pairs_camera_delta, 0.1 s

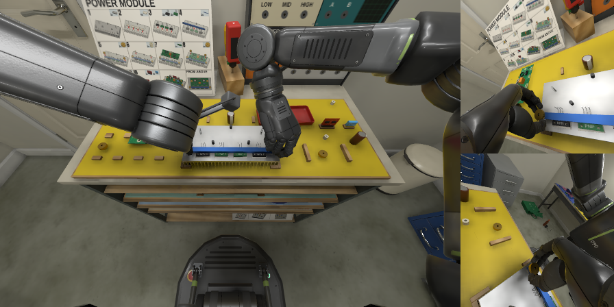R 121 -21 408, 1 54 84, 50 73 -47, 20, tips 15 28 125, 24 63 126, 7 63 126, -10 40 66, -21 39 60. L -117 -20 409, -1 54 84, 51 73 -46, 21, tips 15 -29 125, 23 -66 125, 7 -64 126, -10 -40 66, -21 -39 60. Base. Head 0 45. Camera 410, 0 -54 -84

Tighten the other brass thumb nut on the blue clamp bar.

R: position x=+2 y=+1 z=+1 rotation rx=+0.5 ry=+9.5 rz=+14.9 grip=-16 thumb thumb_x=+0 thumb_y=+7 thumb_z=-2 index index_x=+0 index_y=-2 index_z=-1 middle middle_x=+0 middle_y=-1 middle_z=-1 little little_x=+1 little_y=+0 little_z=-1 | L: position x=+0 y=+0 z=+0 rotation rx=-0.1 ry=+9.8 rz=+15.0 grip=-1 thumb thumb_x=+0 thumb_y=+1 thumb_z=+0 index index_x=+0 index_y=+5 index_z=+0 middle middle_x=+0 middle_y=+0 middle_z=+0 ring ring_x=+0 ring_y=+1 ring_z=-1 little little_x=+0 little_y=+0 little_z=+0 | base forward=+0 left=+0 turn_left=+0.0
